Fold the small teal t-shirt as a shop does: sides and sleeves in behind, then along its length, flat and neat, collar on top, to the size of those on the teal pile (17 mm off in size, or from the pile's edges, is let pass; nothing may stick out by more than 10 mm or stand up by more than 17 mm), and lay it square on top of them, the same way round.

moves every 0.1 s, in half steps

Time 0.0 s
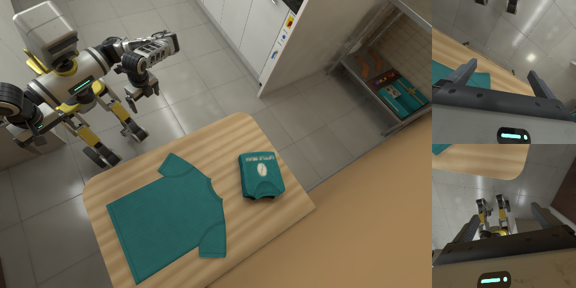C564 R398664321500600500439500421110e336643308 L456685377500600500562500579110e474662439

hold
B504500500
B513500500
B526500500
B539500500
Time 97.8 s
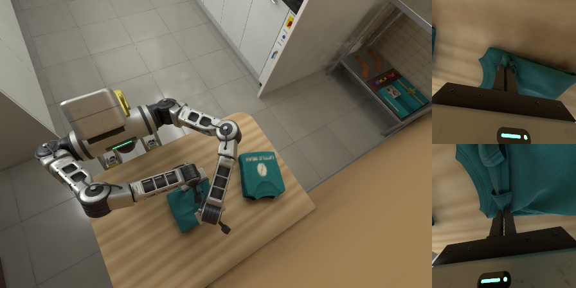C564 R513730305514599508415516450005e438665275 L529730278507598519415516450003e539666338

R492470496 L492470496
R488468494 L490470494
R486470492 L486470490
R484474492 L482472491
R482478491 L480480489
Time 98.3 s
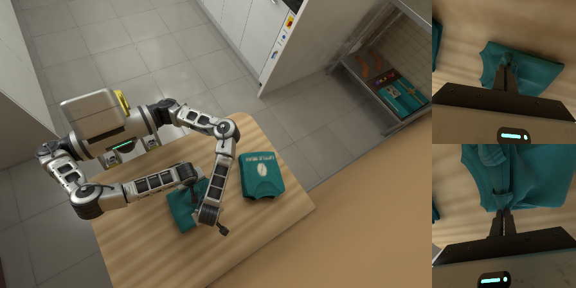C564 R509722304514599508415516450005e435661273 L525722276508598518415516450003e536662336

R480486491 L482486489
R486496492 L486496492
R492506496 L492506496
R498516498 L498518500
R502524502 L504524502
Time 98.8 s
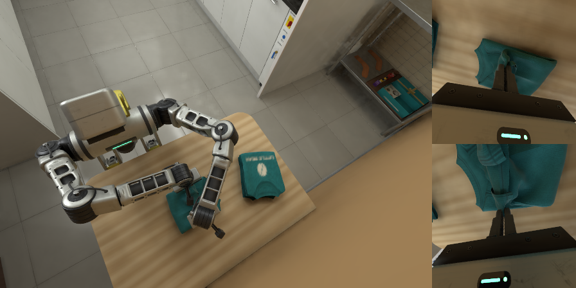C564 R506722302514599508415516450005e432660271 L522722274508598519415516450003e535662334

R506528506 L508526504
R508528506 L508528504
R506526506 L506528504
R504524504 L504526506
R504520504 L504518504
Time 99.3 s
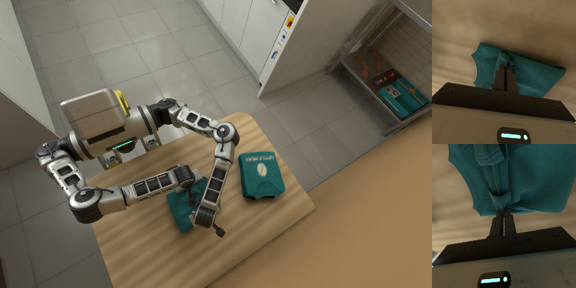C564 R507729303514599508415516450005e434664271 L524729275507598519415516450003e537666335

R502514502e504500504 L504512502
hold
R500502500
L500502500
hold
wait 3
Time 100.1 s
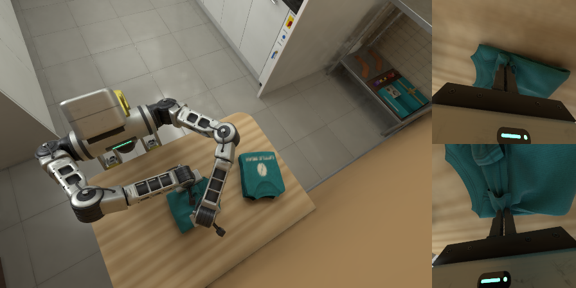C564 R508731303514599508415516450005e435664272 L524731276508598518415516450003e537666335

R508498506 L508496504
R516494510 L514494508
R518496511 L518496511
R516498512 L518498511
R512500508 L512500508
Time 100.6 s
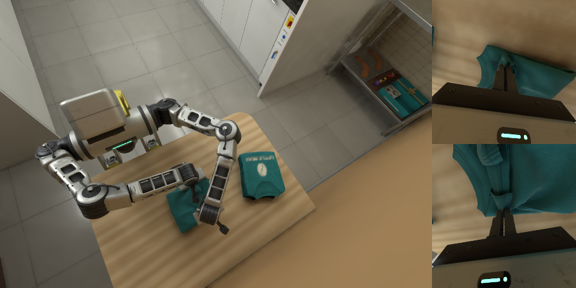C564 R511730305514599508415516450005e438665275 L527730278507598518415516450003e539666338

R508502504500500500510 L506500504500500500512
R500500500 L500498498
R494498498500500500519 L496496496500500500515
R492494494 L490496494
R490494492500500500513 L488496492500500500513
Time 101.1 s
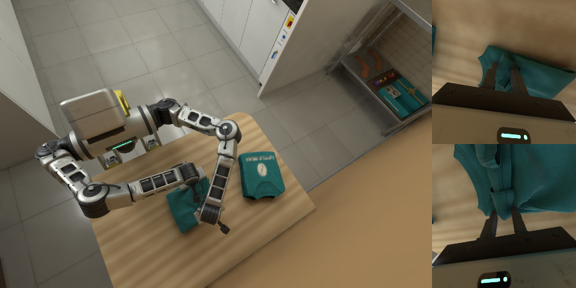C564 R511730306513599508415516450030e438665275 L527730278507598518415516450030e539666337

R488496492 L488496492
R488498494500500500507 L488498494500500500507
R492498494 L492500494
R494500496 L494500496
hold
